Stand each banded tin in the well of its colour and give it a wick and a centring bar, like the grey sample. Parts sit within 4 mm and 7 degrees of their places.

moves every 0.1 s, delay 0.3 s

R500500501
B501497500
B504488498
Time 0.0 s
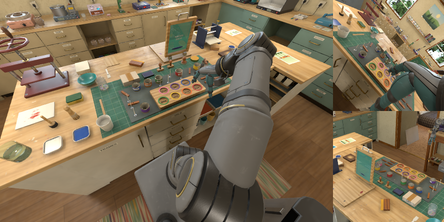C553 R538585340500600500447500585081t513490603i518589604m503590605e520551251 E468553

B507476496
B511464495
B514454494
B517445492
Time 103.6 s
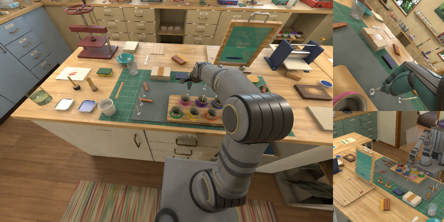C554 R531622380500600500496500600000t512530605i514543605m505537561e540547281 E506554

Rt500494500i499509500m500500501
Rt500497500
Ri500504498
Rt501500499i500502499
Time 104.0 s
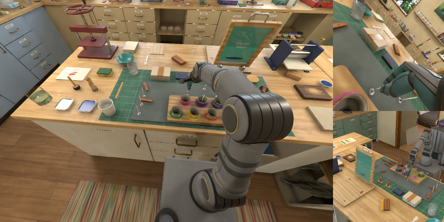C554 R531622380500600500496500600003t512527605i513548607m505537561e540547281 E506554

hold
hold
hold
hold
hold
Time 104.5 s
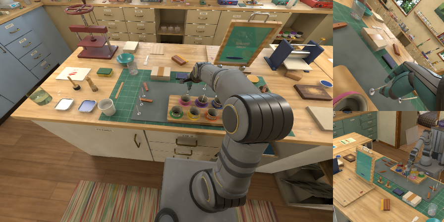C554 R531622380500600500496500600008t513525604i513553605m505537562e540547281 E506554

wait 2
R501492501
R501484501
R501480500
R501482500
R501488500
hold
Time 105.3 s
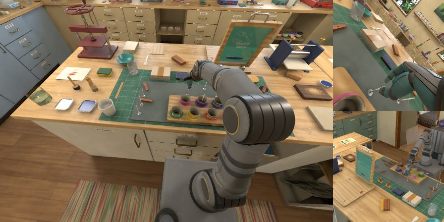C554 R531619380500600500496500600008t513525604i513553605m505537562e540547280 E506554

hold
hold
R501504497
R501508495499500500500
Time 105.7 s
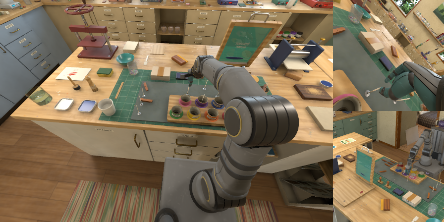C554 R531615380500600500496500600008t513525604i513553605m505537562e540547279 E506554

R501514495
R501517497
R501516499
R501512499
hold
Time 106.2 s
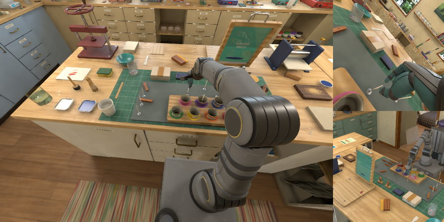C554 R531617379500600500496500600008t513525604i513553605m505537562e540546279 E506554

hold
hold
hold
hold
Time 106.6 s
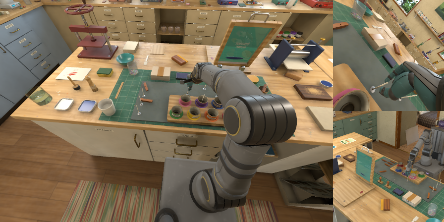C554 R532622379500600499496501600008t513525604i513553605m505537562e540547280 E506554

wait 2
Rt500504500i501495500
hold
Ri501494500
Rt500503500i500494500
Rt500503500i500495500
Rt499503500i500495499
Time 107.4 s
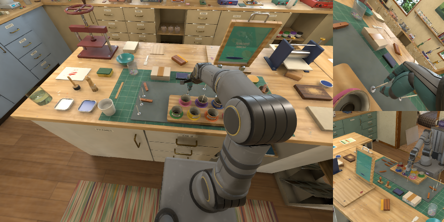C554 R532622379500600500496500600003t513528604i514549606m505537562e540547280 E506554

Rt500504500
Rt500499500
Rt501500500m500500499
hold
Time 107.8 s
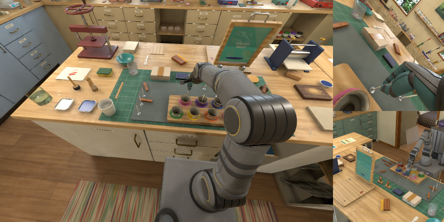C554 R532622379500600499496500600000t513530604i514544605m505537562e540547280 E506554

hold
Rt500501500
hold
Rm500500499
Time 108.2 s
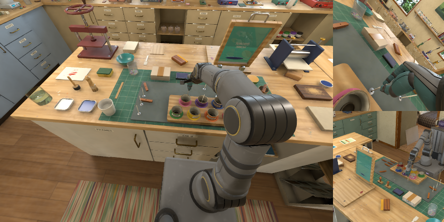C554 R532622379500600499496500600000t513530605i514543605m505537562e540547280 E506554

hold
Rt500502499
R500496500
R500489500
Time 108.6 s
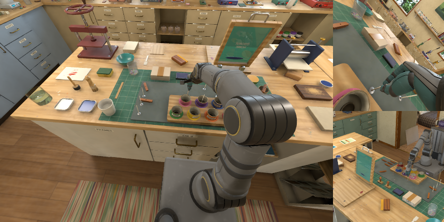C554 R532622379500600499496500600000t513530605i514544605m505537561e540547280 E506554

R500477500
R500466499
R498459492501500499500
R494457480504500499500
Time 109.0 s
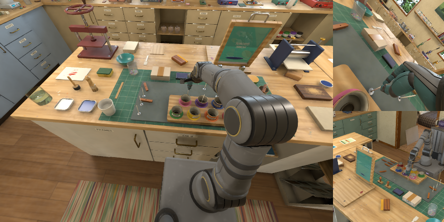C554 R531620379500600499496501600000t513530604i514544605m505537561e540547279 E506554

R490467467506500498500
R487485458507501498500
R487505461505501498500
R491519471
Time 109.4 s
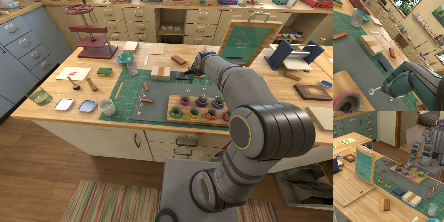C554 R530606375501600502496498600000t513530604i514544605m505537561e540545273 E506554

R495523484
R498521493
R499514498
hold
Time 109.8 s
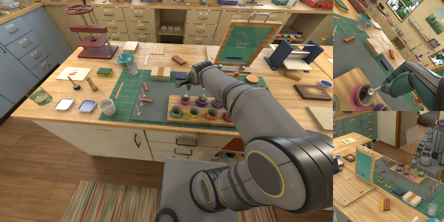C554 R526607363503600508497492600000t513530604i514544605m505537561e542543259 E506554

R501503501
hold
hold
hold
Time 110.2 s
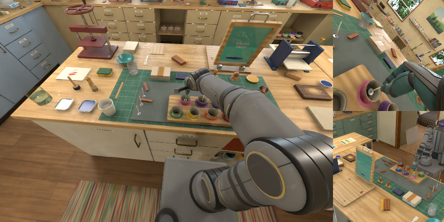C554 R526612362503600508497492600000t513530604i514544605m505537561e542543259 E506554

hold
hold
hold
R501502500503500499500
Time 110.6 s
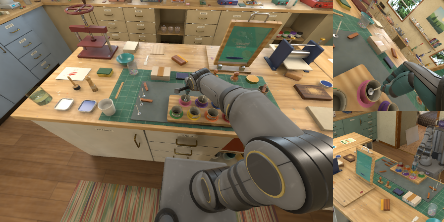C554 R526612362503600508497492600000t513530604i514544605m505537561e542543259 E506554

R500505500504500498500
R500509500504500498500
R500510501
R500510501
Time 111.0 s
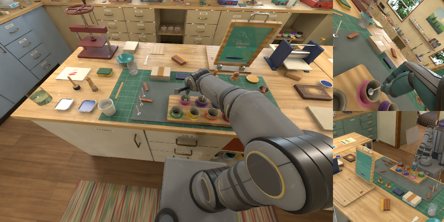C554 R526613362503599509497491600000t513530604i514544605m505537561e542543259 E506554

R501509501
R501507500
R501505500
hold
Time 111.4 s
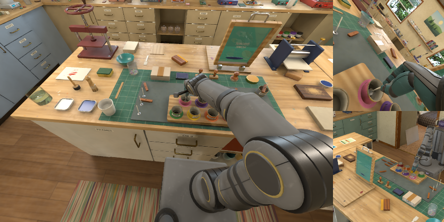C554 R526616362505599512497488599000t513530604i514544605m505537561e541543259 E506554

hold
hold
Rt500501500i500499500
Rt500501500
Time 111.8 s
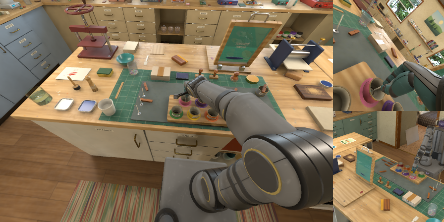C554 R526618362505599512497488599000t513530604i514544605m505537561e541543260 E506554

Rt500499500i500501500
Rt500498500
R500498501t500498500i500502500
R500496501t500497500i499503500
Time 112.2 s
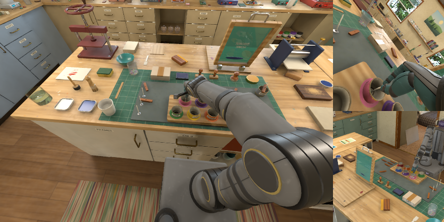C554 R526618362505599512497488599000t513530604i514544606m505537561e541543260 E506554

R501489500t500495500i499508500m500500501
R500481500t500497500i499508500
R494471502500499500500
R484465505m500500501
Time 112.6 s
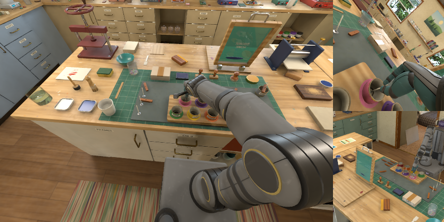C554 R525617362505599512497488599002t513528604i514546605m505537561e541543260 E506554

R468468509499498501500
R453477512497497501500
R443488516496496502500
R439495517496496502500
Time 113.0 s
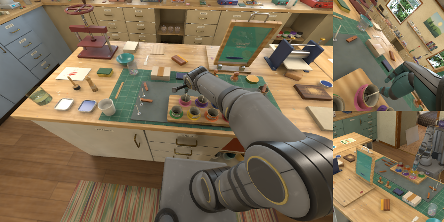C554 R522607363505599512496488599008t513525604i513553605m505537562e541543258 E506554

R439500517496496502500
R439503516496496502500
R439506516496496502500
R440509516496496501500
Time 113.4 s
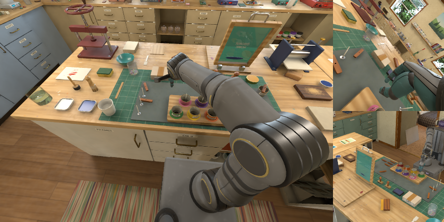C554 R503603368503600508492492599008t513525604i513553605m505537562e539544266 E506554

R442512515496496501500
R446515514497497501500
R455517512498497502500
R466519509
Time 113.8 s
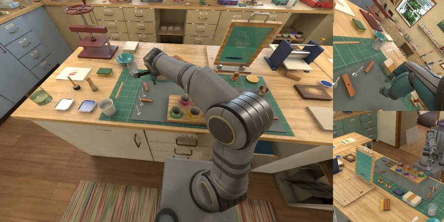C554 R482605373501600502487498599008t513525604i513553605m505537562e532548280 E506554

R480518506500498501500
R490516503
R497510501
R500505500
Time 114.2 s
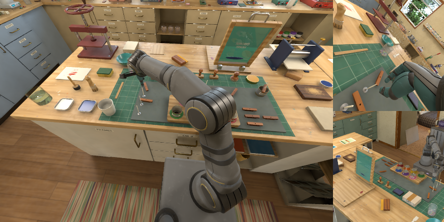C555 R467610376500600500484500599008t513525604i513553605m505537562e525554291 E506554

hold
hold
hold
hold
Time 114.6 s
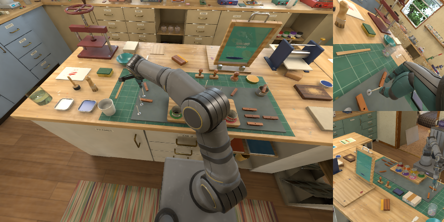C554 R464615377500600500483500599008t513525604i513553605m505537562e522557292 E506554

R502503500
R502508500
R502514500
R502516500
R502515500
R501511500
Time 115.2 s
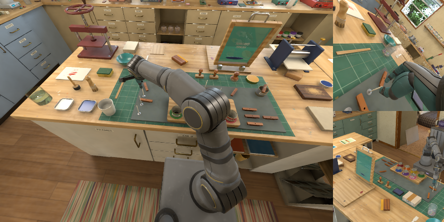C554 R465616377500600500483500599008t513525604i513553605m505537562e522557292 E506554

hold
R501503500
hold
hold
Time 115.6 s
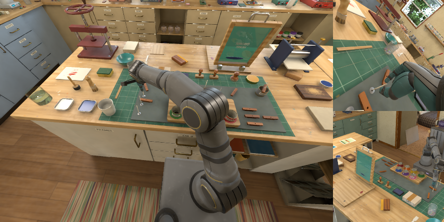C554 R465621377500600500483500599008t513525604i513553605m505537562e522557293 E506554

hold
R501499500
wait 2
R502499500
Rt500503500i500497500
Rt500505500i501495500
Ri501495500
Rt500504500i501494500
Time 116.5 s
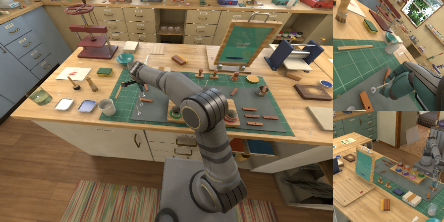C554 R465622377500600500483500599008t513525604i513553605m505537562e522557293 E506554

Rt500504500i501495500
Rt500504500i501494499
Rt499504500
Rt500501500i500498500
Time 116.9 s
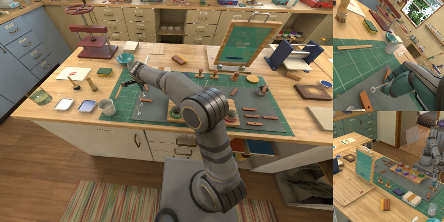C554 R465622377500600500483500599000t513530604i514548606m505537562e522557293 E506554

Rm500499499
hold
hold
R502499500i500499499m500500499
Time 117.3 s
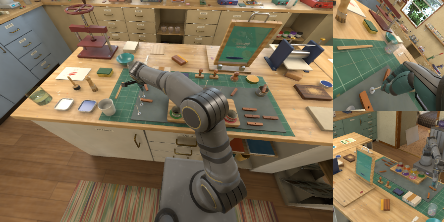C554 R465622377500600500483500599000t512532605i514545606m505537562e522557293 E506554

R502498500
hold
R501497500
hold
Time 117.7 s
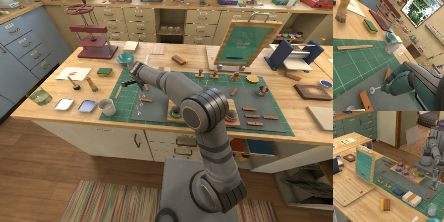C554 R465622377500600500483500599000t513531605i514544606m505536561e522557293 E506554

hold
hold
R501501500
R501502500t501501499
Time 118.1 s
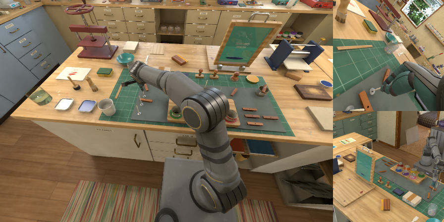C554 R465621377500600500483500599000t513531605i514542605m505536561e522557293 E506554

Rt500501500i500501500
R501501500t500499500
Rt500499500i500502501
Rt500499500i499503501
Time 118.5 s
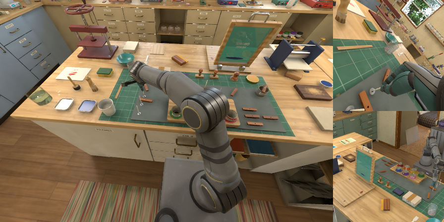C554 R465621377500600500483500599000t513530605i514542605m505536561e522557293 E506554

Rt500498500i499505501
Rt500495500i499508501
Rt501493499i499511500m500500501
Rt501496499
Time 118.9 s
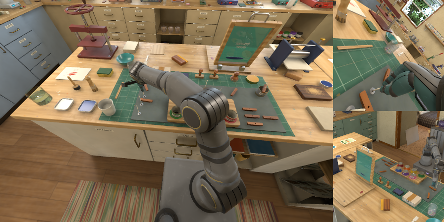C554 R465622377500600500483500599000t512529605i514542605m505536561e522557293 E506554

Rt500500499
Rt500502500m500500501
Ri500501500
hold
